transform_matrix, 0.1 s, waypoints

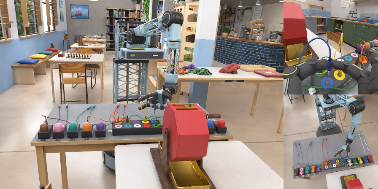R 823 -88 141, 70 -69 -19, -70 -72 2, 6, tips 0 -18 158, 30 95 176, 0 12 160, -30 94 177. Base. Camera 1984 -549 614, -91 29 -31, 30 95 4
matrix: 0.150 -0.696 0.702 0.823 -0.123 -0.718 -0.685 -0.088 0.981 0.017 -0.193 0.141; gripper: 0.006; thumb: 0.000 -0.018 0.158; index: 0.030 0.095 0.176; middle: 0.000 0.012 0.160; ring: -0.030 0.094 0.177
base: 0.000 0.000 0.000

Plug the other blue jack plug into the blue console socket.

matrix: 0.120 -0.696 0.708 0.829 -0.118 -0.718 -0.686 -0.089 0.986 -0.001 -0.168 0.109; gripper: 0.000; thumb: 0.000 -0.014 0.156; index: 0.030 0.094 0.176; middle: 0.000 0.005 0.156
base: 0.000 0.000 -0.001
